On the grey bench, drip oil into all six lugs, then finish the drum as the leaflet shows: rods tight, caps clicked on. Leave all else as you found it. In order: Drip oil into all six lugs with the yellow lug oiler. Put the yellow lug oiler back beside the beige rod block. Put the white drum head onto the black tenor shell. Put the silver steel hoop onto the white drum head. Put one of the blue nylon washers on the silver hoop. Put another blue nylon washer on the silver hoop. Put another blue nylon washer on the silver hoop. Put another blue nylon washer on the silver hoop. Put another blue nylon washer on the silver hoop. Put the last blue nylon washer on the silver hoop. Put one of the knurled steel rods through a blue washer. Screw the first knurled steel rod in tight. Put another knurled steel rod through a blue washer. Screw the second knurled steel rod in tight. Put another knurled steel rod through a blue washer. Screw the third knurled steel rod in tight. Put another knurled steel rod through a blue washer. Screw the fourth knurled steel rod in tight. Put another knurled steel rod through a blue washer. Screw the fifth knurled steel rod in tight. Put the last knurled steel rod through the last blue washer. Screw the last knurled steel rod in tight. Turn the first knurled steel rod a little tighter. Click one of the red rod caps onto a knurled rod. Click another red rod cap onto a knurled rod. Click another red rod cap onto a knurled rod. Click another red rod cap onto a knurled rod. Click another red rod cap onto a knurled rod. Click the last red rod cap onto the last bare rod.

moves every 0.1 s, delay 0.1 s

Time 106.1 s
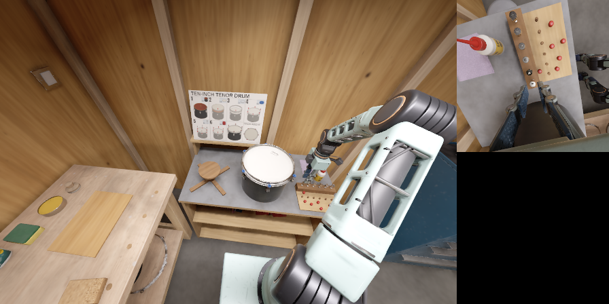C546 R606672370500600500488500401025e585542310

hold
R499507500
R499513500
R500516500
R500515500
R499514500
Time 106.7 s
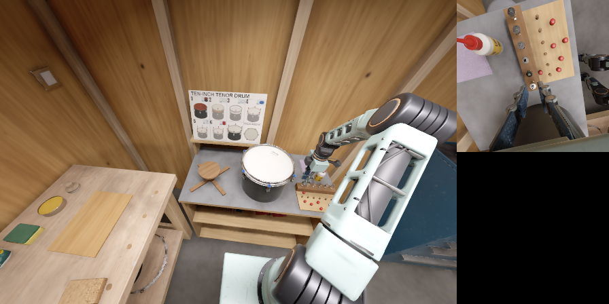C546 R605676370500600500488500401025e586545311

R499512500
R500507500
hold
hold
R500500500500500500483
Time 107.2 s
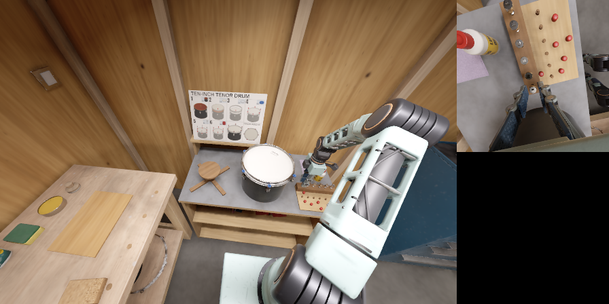C546 R605681370500600500488500401025e587548313

hold
hold
hold
hold
hold
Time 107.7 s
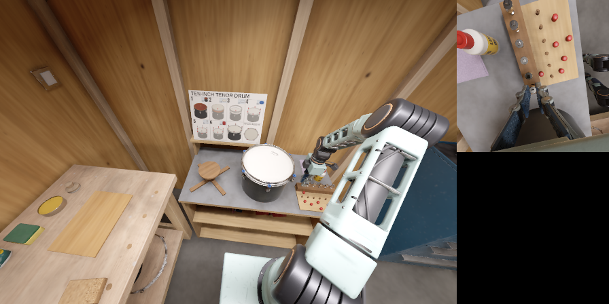C546 R605681370500600500488500401015e587548313

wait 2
R500490500
R500478500500499500500
R497462499500492500500
R493449497500483500500
R483443493500475500500
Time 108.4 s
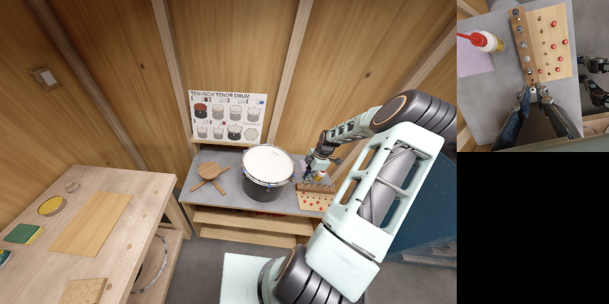C546 R605673370500600500493500400015e585542310

R474444489500471501500
R469445487499469501500
R467447486499468501500
R466449486499469501500
R467454487499471501500
